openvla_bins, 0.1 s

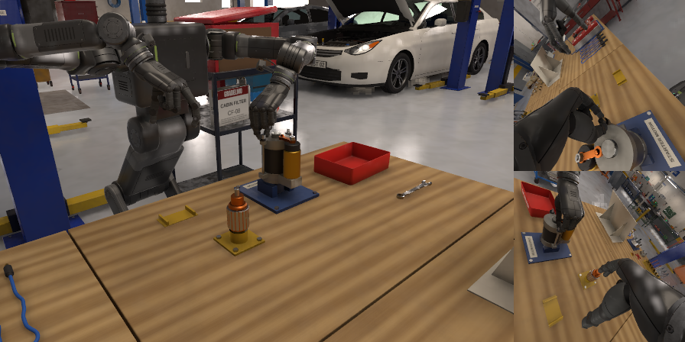R -195 -121 894, 2 92 39, 97 8 -22, 93, tips 15 -7 124, 23 101 125, 6 101 126, -10 40 66, -21 39 60. L 16 -103 1056, 2 92 39, 70 -29 65, 1, tips 15 -35 124, 16 -58 125, 7 -43 72, -10 -41 63, -21 -39 57. Base. Camera 1312, -2 -92 -39

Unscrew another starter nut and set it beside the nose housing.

128 128 128 128 128 128 248 128 128 128 128 128 128 128 128 128 128 128 128 128 128 128 128 128 128 128 102 117 0 128 128 128 128 128 128 128 128 127 128 128 127 128 128 127 128 128 128
